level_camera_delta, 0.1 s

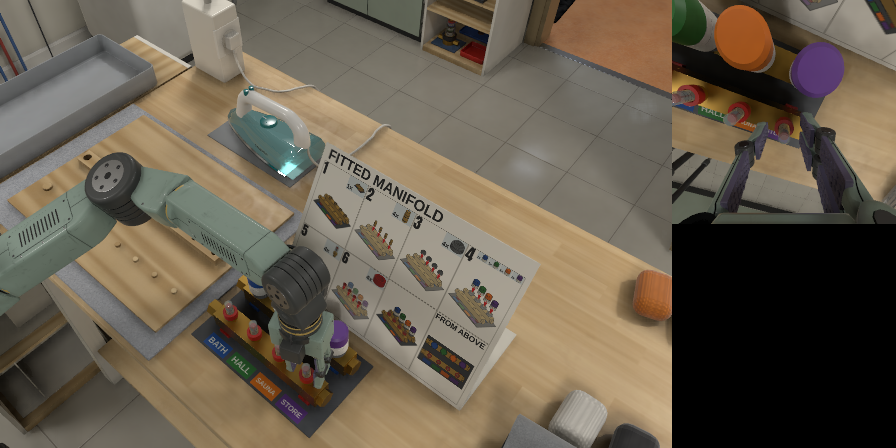R -61 897 456, 0 100 0, 94 0 -34, 40. Base. Camera 981, -1 76 65, 100 1 0

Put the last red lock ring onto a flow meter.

R496465500500500500500
